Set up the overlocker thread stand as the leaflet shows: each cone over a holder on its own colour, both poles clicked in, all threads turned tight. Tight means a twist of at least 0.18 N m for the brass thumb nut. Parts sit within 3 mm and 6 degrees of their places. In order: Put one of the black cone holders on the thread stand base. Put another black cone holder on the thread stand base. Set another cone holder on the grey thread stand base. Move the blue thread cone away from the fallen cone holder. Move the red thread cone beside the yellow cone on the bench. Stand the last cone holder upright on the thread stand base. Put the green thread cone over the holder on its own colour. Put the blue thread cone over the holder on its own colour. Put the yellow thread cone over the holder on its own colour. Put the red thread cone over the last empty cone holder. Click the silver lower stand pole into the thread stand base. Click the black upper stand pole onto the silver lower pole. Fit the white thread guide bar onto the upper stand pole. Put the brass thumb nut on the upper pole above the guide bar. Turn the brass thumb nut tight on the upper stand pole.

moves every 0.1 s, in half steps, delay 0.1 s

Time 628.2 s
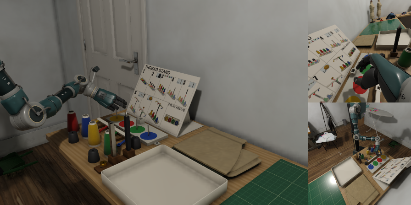C522 R453626556554566552569500428030t515525625i524570625m506570625r490540566l479539560e380604474

R424480426501502497500e468510422
R425484424502502496500e462506420
R424488422502504496500e455504420
R424494419e454498418
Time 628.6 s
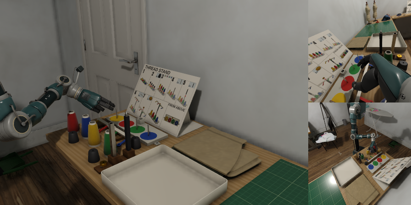C522 R438622541556565552568500427053t515513624i524580625m506581625r490540566l479539560e372607458

R424498419501502497500e452490415
R426504418501502497500e451484413
R428508417501504497500e450476411
R430512416e450468411
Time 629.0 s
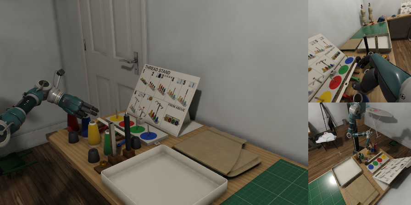C522 R423621523558563552567500426053t515513624i524581625m506581625r490540566l479539560e362605439

R431514418502502499500e448460412
R434518423502502499500e451458417
R440518431e458456429
R456518449501502497500e469464448
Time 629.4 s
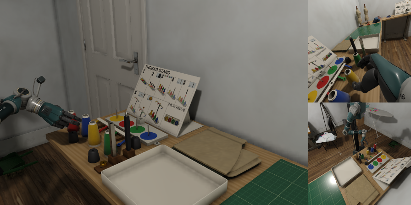C522 R409624505559562551565500424053t515513624i524581625m506581625r490540566l479539560e351598421

R472518468
R487512487
hold
hold
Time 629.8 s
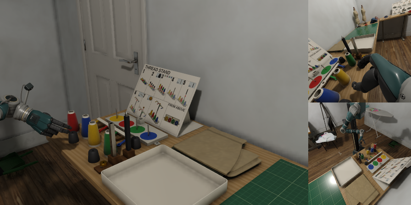C522 R403627497560561551565500424053t515513624i524581625m506581625r490540566l479539560e346592413

hold
hold
R494504513
R487510526500498500500
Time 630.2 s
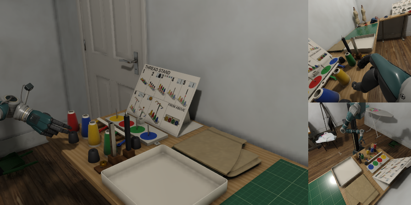C522 R403627497560561551565500424053t515513624i524581625m506581625r490540566l479539560e346592413

R485514537498492501500
R485514541496484505500
R485514541492476507500
R487514540491470505500e538498498
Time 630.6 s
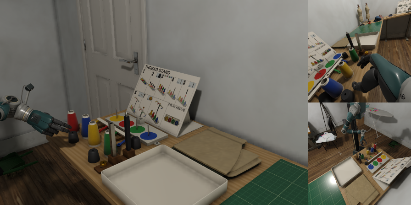C522 R399630505555564554570500429053t515513624i524581625m506581625r490540566l479539560e346595417

R488514539491468505500e546494496
R490516538492470507500
R493518532494476506500
R498518524496484505500
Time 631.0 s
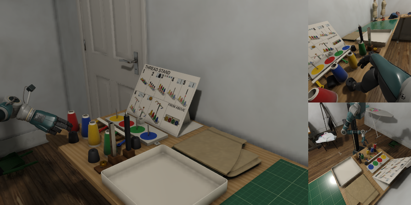C522 R397634513539569561584500446053t515513624i524581625m506581625r490540566l479539560e354595417

R499510514
R499502505500498500500
hold
hold
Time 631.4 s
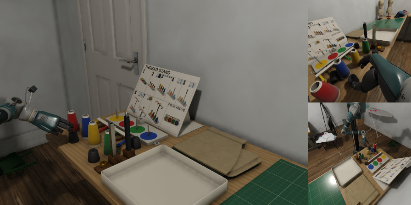C522 R396636516535570562587500450053t515513624i524581625m506581625r490540566l479539560e357595418

R502512508
R506526515
R512542523
R512550528e509520532
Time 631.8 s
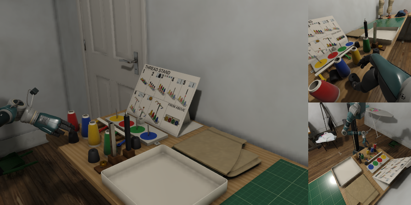C522 R397639517535570562587500450053t515513624i524581625m506581625r490540566l479539560e357596419

R512548528
R510538522t500505500i500497500m500497500
R505528516t500507500i500495500m500495500
R502518511i500495500m500495500
